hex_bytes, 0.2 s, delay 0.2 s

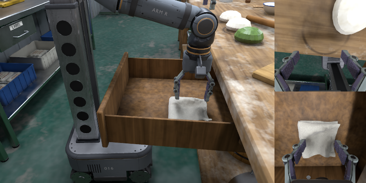R 165 377 553, 0 100 0, 99 0 -16, 79. L 355 225 1127, 0 100 0, 1 0 -100, 106. Camera 1079, -1 54 84, 100 3 0

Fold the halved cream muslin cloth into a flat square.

8157C48CE8008008002C9800800800800800800000
